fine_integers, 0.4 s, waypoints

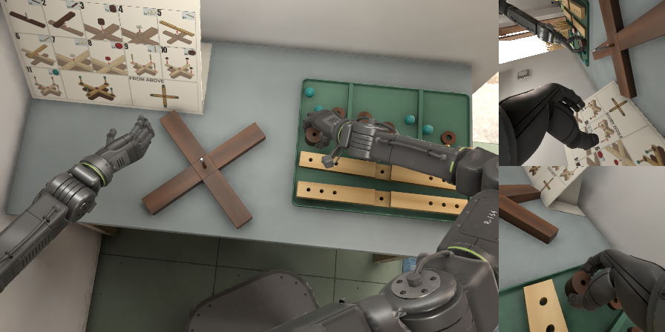R 449 -315 26, -1 17 -99, 100 9 0, 32, tips 13 18 104, 18 62 105, 3 63 105, -11 57 102, -23 59 91. L 578 63 175, 83 -21 -51, 26 97 2, 49, tips 13 -8 104, 18 -70 106, 3 -70 105, -10 -71 102, -23 -73 91. Base. Camera 187 -37 1130, 23 -10 -97, -40 -92 0
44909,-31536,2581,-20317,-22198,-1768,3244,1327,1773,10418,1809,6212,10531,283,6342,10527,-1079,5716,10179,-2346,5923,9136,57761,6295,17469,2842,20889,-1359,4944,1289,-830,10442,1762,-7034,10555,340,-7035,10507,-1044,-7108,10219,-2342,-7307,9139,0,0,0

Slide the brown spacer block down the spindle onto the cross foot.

45091,-30160,4993,-20254,-22261,-1684,1744,1332,3208,10113,1722,5070,10305,393,5650,10321,-1081,5699,10181,-2346,5773,9136,57791,6381,17451,2833,20888,-1375,4939,1295,-802,10443,1760,-7051,10556,341,-7019,10504,-1045,-7093,10218,-2341,-7310,9137,5,-8,4
